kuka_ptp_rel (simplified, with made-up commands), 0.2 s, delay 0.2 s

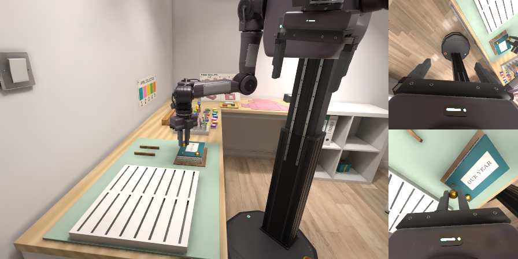R joints -4 0 20 94 -68 -89 -41, 386 -272 104, 0 0 -100, -100 1 0, 21. L joints 121 45 -115 117 -76 28 159, 397 162 421, -15 -10 -98, -1 -99 10, 110. Torso joints 918. Base. Camera 839 348 465, -59 -72 -36, -78 63 3

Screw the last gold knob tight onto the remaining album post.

R: GRIP(0.0)
